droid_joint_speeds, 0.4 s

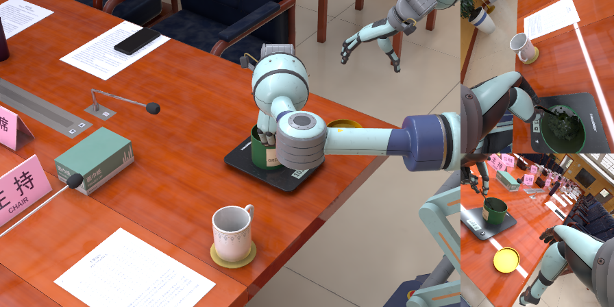R joints 100 40 -88 129 -115 82 -104, 465 -73 965, -1 0 -100, 97 26 -1, 96, tips 15 -21 117, 21 115 119, 4 116 120, -13 115 117. L joints 94 44 -92 95 89 -103 166, 551 242 896, 16 -35 -92, 39 -84 39, 5, tips 15 -32 124, 15 -62 125, 7 -44 74, -10 -40 66. Torso joints 315. Camera -331 1417 2041, 51 -59 -63, -78 -62 -5

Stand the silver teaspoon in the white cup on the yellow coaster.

[0.00, 0.00, 0.00, 0.00, 0.00, 0.00, 0.00, 0.00, 0.000, 0.000, 0.000, 0.000, 0.000, 0.000, 0.000, 0.000, 0.000, 0.000, 0.000, 0.000, 0.00, 0.00, 0.00, 0.00, 0.00, 0.00, 0.00, 1.00, 0.000, -0.014, 0.000, 0.001, 0.013, 0.000, 0.000, 0.000, 0.000, 0.000, 0.000, 0.000, 0.000]
